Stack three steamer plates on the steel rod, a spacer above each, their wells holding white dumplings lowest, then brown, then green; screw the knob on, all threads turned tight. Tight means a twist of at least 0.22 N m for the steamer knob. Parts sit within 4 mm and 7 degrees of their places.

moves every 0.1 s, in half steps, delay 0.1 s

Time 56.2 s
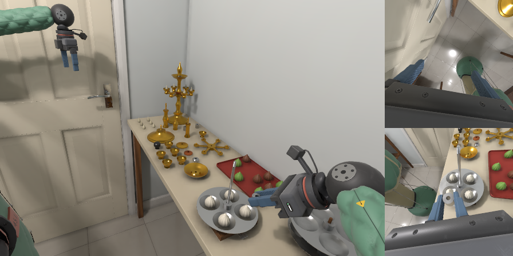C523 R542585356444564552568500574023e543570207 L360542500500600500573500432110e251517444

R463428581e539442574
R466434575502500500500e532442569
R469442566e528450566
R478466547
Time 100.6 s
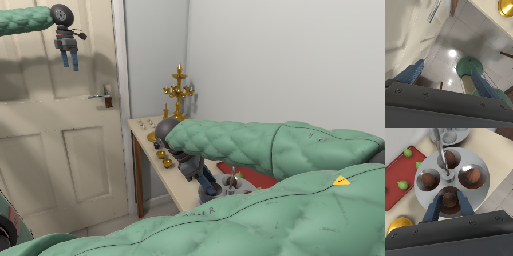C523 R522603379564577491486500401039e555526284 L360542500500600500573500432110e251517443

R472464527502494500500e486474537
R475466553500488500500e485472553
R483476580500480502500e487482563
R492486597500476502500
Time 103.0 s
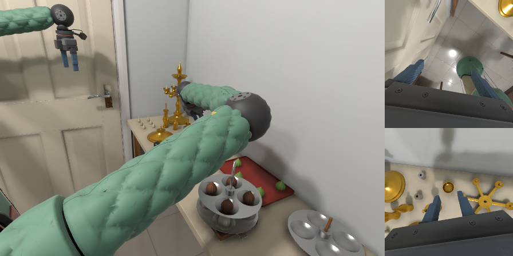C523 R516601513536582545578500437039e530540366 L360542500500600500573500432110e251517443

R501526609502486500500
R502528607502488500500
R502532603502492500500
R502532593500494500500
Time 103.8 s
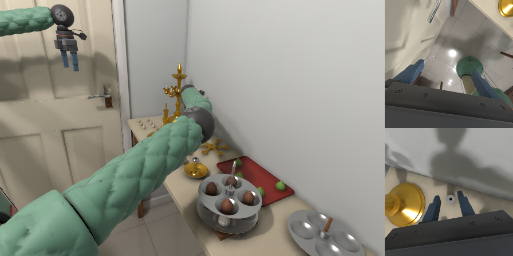C523 R516612548531582547584500446039e505560394 L360542500500600500573500432110e251517443

hold
R499496496502498500500
hold
hold
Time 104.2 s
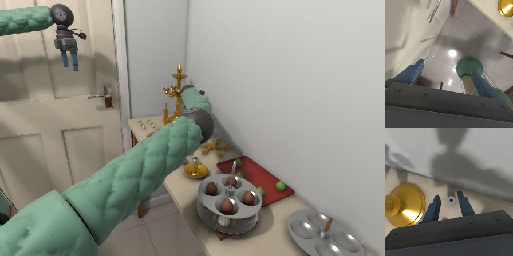C523 R516612548531582548584500446039e505560394 L360542500500600500573500432110e251517443

R499514496
R499532496
R499548496
R499548496
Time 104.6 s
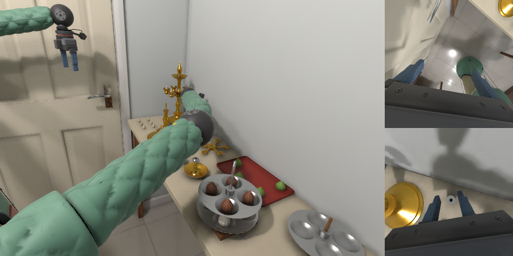C523 R516619548531582548584500446039e505563394 L360542500500600500573500432110e251517443

R499542496
R499528496
R499512496
R499500496
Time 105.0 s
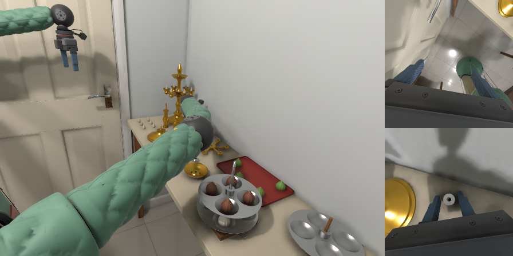C523 R516626548531582549584500446039e506567395 L360542500500600500573500432110e251517443

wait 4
R499494494
hold
hold
hold
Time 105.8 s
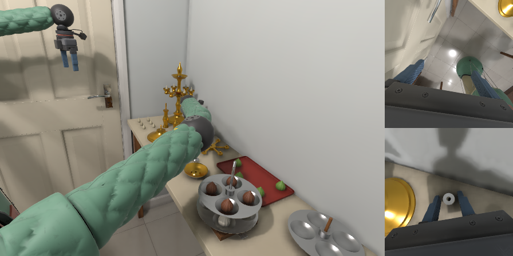C523 R516626548531582549584500446039e506566394 L360542500500600500573500432110e251517443

R499496496500500500461
hold
hold
hold
R501492496
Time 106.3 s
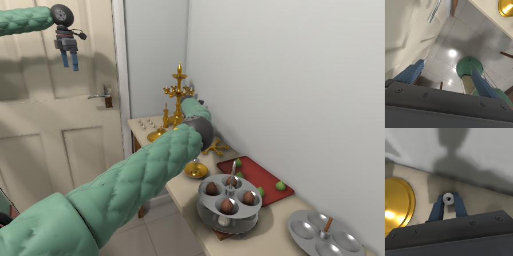C523 R516626548531582548584500446022e506566395 L360542500500600500573500432110e251517443

R501476496
R501454494
R499428484
R502410467
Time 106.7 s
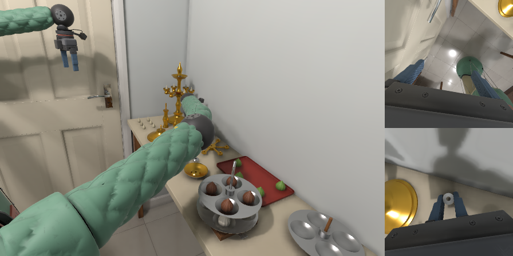C523 R516620548531582548584500446022e507562393 L360542500500600500573500432110e251517443

R508406442
R509420423
R511434409500498500500
R511442403
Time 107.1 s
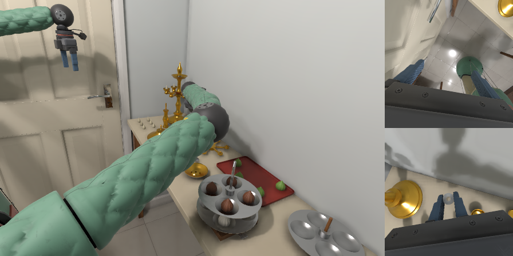C523 R517602535531582549584500446022e520548379 L360542500500600500573500432110e251517443

R513450398498498500500e556460427
R512456394e554462424
R512458392498498500500e553468420
R511460390e551476420
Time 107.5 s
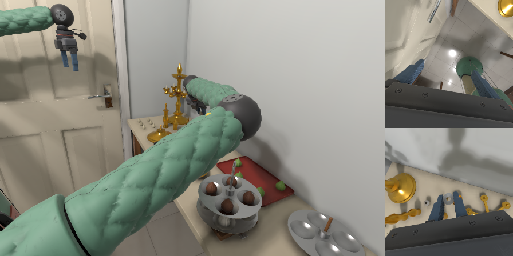C523 R519592514531581549585500448022e534538360 L360542500500600500573500432110e251517443

R512462392498498502500e547480419
R514462392498496502500e544482417
R514464392500494500500e542486416
R512468392500492500500e538488414
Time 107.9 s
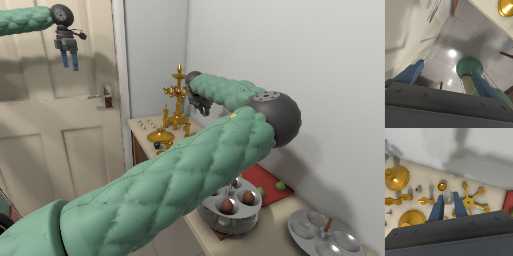C523 R522584491529582550587500450022e544532339 L360542500500600500573500432110e251517443

R512470392498490500500
R513470390498488502500
R512474392498484502500
R513474390500480500500
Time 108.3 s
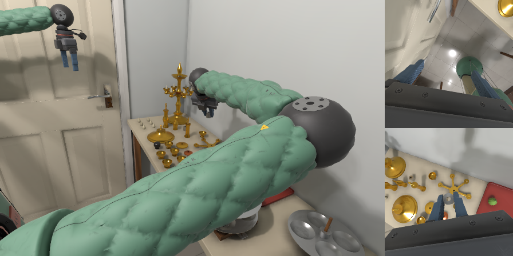C523 R524578468525582552590500457022e553531316 L360542500500600500573500432110e251517443

R513478390500476500500e530516393
R513480388498474500500
R511482390498472502500
R511484386500468502500
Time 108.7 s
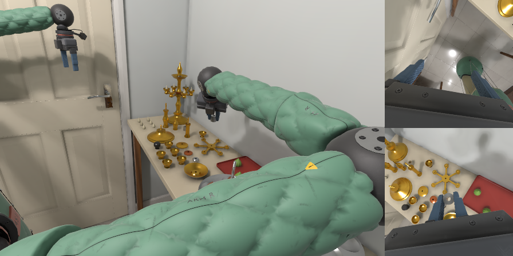C523 R527573446516582555596499473022e558535292 L360542500500600500573500432110e251517443

R513490386500464500500
R511490386498462500500e509542391
R511492390498462502500e503540398
R511490390500460502500e499546399
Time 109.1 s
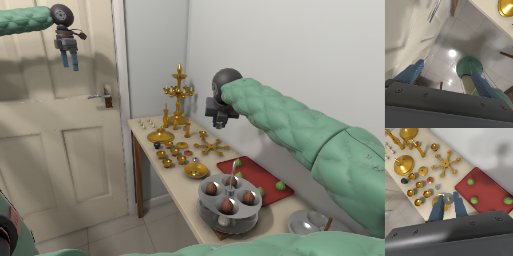C523 R529571421501582557600499499022e560544266 L360542500500600500573500432110e251517443

R511492388500460500500e495550399
R511494386500460500500e490548406
R513494386498460500500e487546411
R511492388498460502500e483544416
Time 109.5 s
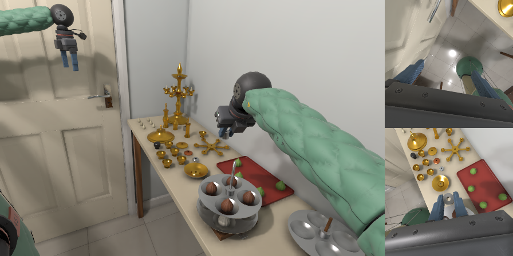C523 R531570398485582556596499528022e558553243 L360542500500600500573500432110e251517443

R512494394498462502500e481538424
R511498411500468500500
R508508440500478500500
R503518471
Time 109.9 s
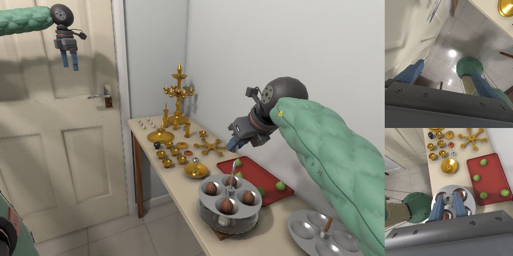C523 R533569378471582550586499551022e554561229 L360542500500600500573500432110e251517443

R500516490498496500500
hold
hold
hold
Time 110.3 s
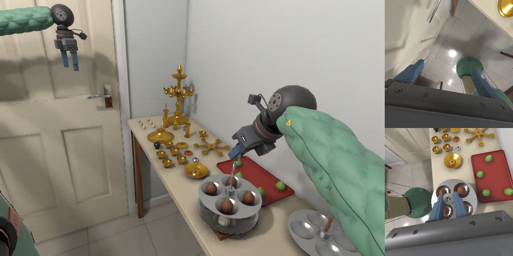C523 R534572376469582548584500554022e554562228 L360542500500600500573500432110e251517443

R500506498
R500518498
R500522498
R500522498
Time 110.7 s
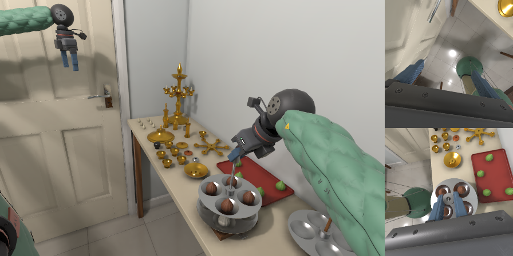C523 R534575376469582548584500553022e553563227 L360542500500600500573500432110e251517443

R500520498
R500518498
hold
hold
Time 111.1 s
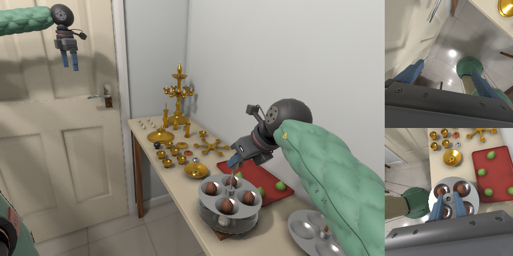C523 R534579376469582548584500554022e553564227 L360542500500600500573500432110e251517443

R500498498
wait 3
R498498498
hold
hold
R500498498
hold
hold
R500514498
R500532498
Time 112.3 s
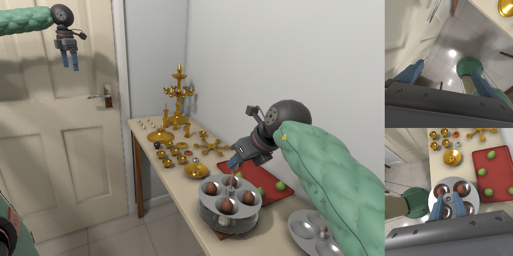C523 R534580376470582548584500554022e553565227 L360542500500600500573500432110e251517443

R500552498e499508496
R500564498
R499560496
R499548496
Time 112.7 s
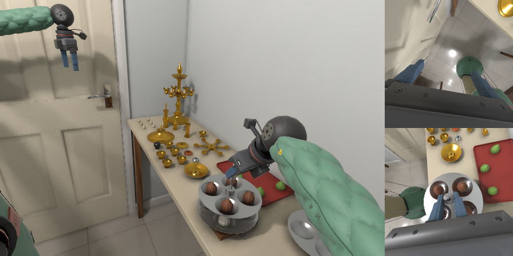C523 R534592376469582548584500554022e553567225 L360542500500600500573500432110e251517443

R498532498
R498518498
R500506498
R500500498
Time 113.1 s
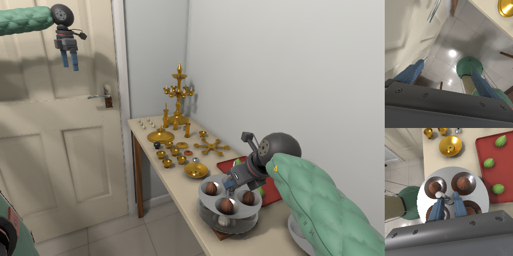C523 R534599376469582548584500554022e553569224 L360542500500600500573500432110e251517443

hold
hold
R500500498500500500524
hold
hold
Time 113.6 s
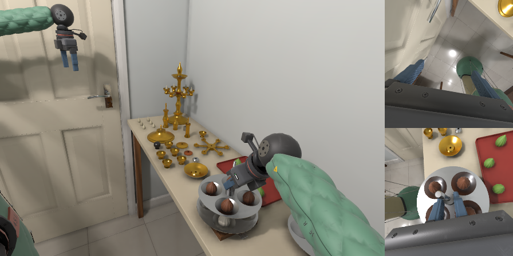C523 R534599376469582548584500554023e553569224 L360542500500600500573500432110e251517444

hold
hold
hold
R501488494
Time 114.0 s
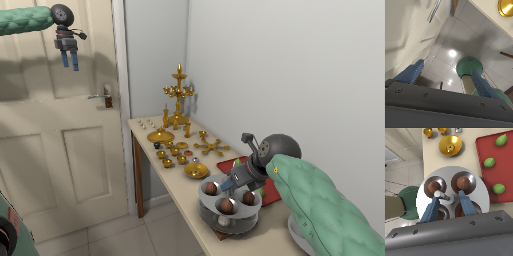C523 R534599376469582548584500554046e553569224 L360542500500600500573500432110e251517443

R507474484
R522466476502500500500
R544466470504502501500
R564476469505502503500
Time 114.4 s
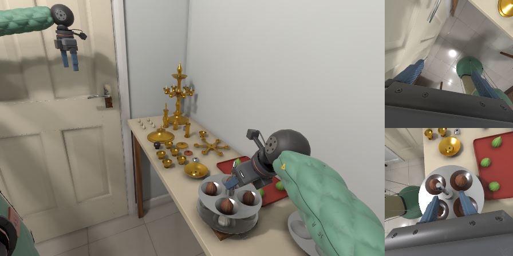C523 R539593372469581550585499553046e551570220 L360542500500600500573500432110e251517443

R582492469507502505500
R593506474509502507500
R599510477511504506500e491508483
R603512476511504506500
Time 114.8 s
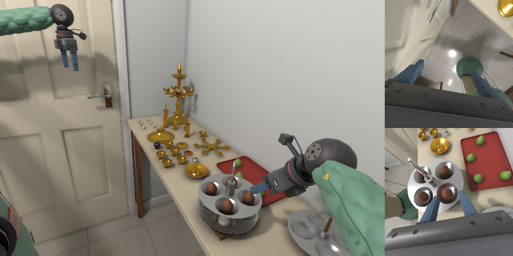C523 R558593366467577555586500552046e548572215 L360542500500600500573500432110e251517443

R605512474511504506500
R601514474509504507500
R603512476511504504500
R600512479511504504500
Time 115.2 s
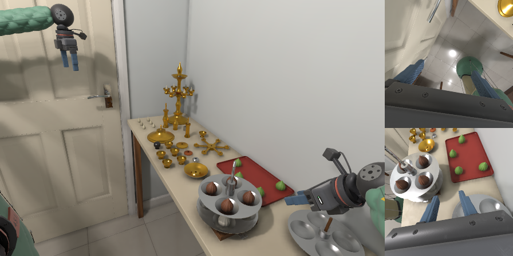C523 R581597361465570562587500549046e547574213 L360542500500600500573500432110e251517444

R599512477511504504500
R582508480509502505500
R560506485507502503500e509494519
R535502492e509496515
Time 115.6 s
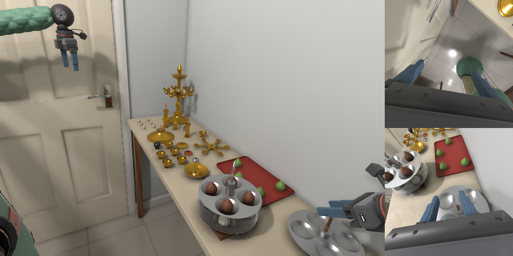C523 R599599357463565567588500548046e549575215 L360542499500600500573500432110e251517443

R511496496e506498511
hold
R498496500
hold
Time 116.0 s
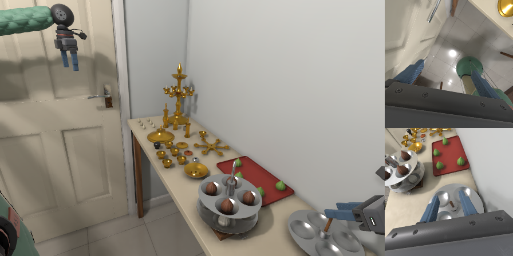C523 R601599356464564567588500548046e549575216 L360542499500600500573500432110e251517443

hold
hold
R496496501
hold
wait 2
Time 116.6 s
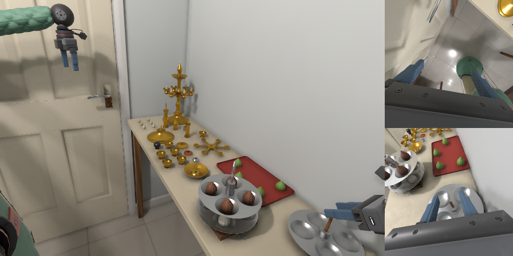C523 R601599357464564567588500547046e549575216 L360542499500600500573500432110e251517443

R498512498
R498532500
R498548500
R498554500
R498556498
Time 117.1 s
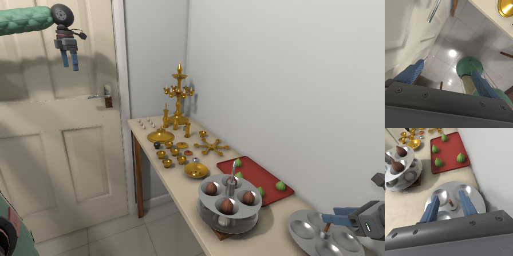C523 R601607357464564567588500548046e549577216 L360542500500600500573500432110e251517443

R498552498
R498540498
R498528498
R498512500
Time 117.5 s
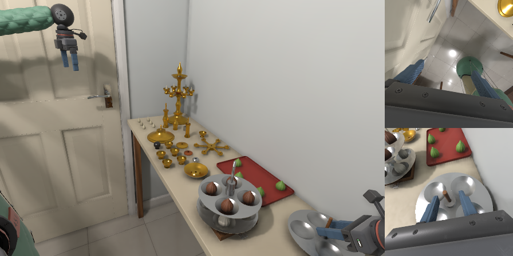C523 R601618357464564567588500548046e549578215 L360542499500600500573500432110e251517443

hold
hold
hold
R498496498500500500460
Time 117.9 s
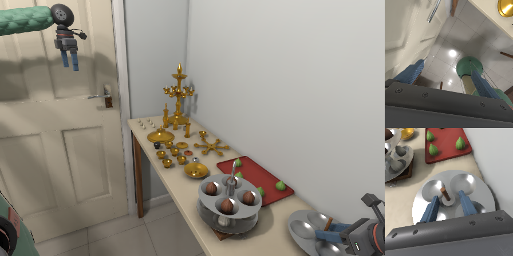C523 R601619357464564567588500548046e549579216 L360542499500600500573500432110e251517443

R498496498500500500460
R498496498500500500460
hold
R498488500
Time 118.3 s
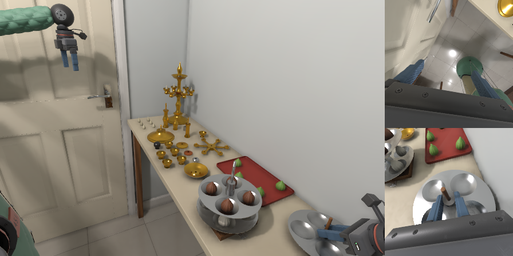C523 R601619357464564567588500548026e549579216 L360542500500600500573500432110e251517443

R498470500
R498454500
R498442498
R498438498e503486508
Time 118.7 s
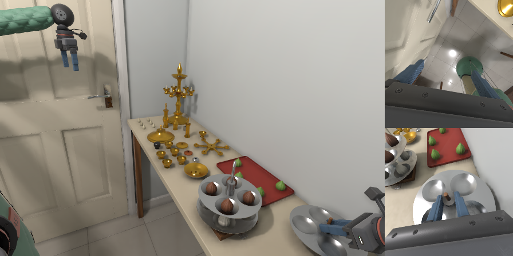C523 R601611357464565567588500548026e549578216 L360542499500600500573500432110e251517443

R498438498e503486508
R496438501e506488511
R496440501e506488513
R488438502
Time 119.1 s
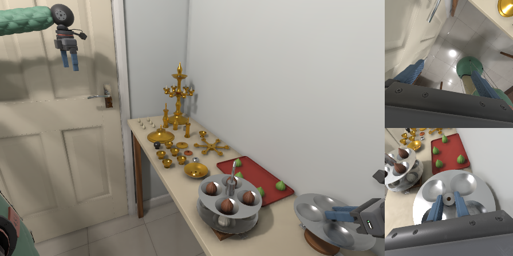C523 R601599357464565567588500547026e549575216 L360542499500600500573500432110e251517443

R473436507
R453434512
R436438517
R425438521
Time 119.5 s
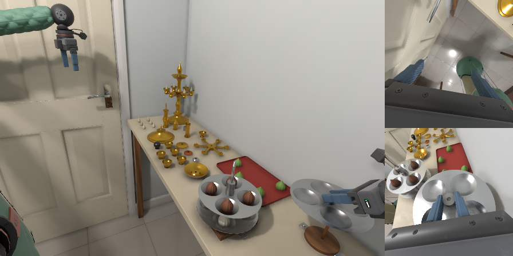C523 R592586359464565567588500547026e548573215 L360542499500600500573500432110e251517443

R415438523
R411440524
R409442526
R405444527e503484508
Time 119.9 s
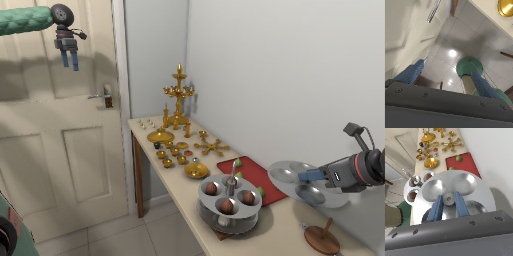C523 R574574365464565567588500547026e548571214 L360542500500600500573500432110e251517443

R405448527e506482513
R401452527e506484513
R401462527e506484513
R399472528
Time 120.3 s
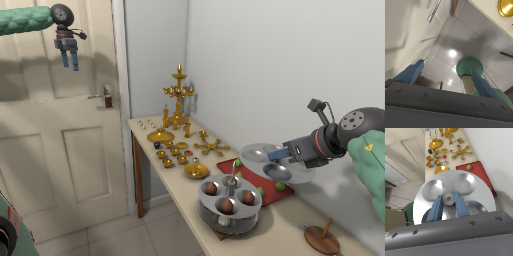C523 R553565371464565567588500547026e548568216 L360542500500600500573500432110e251517443

R403482527
R419494522
R442502514
R467512506
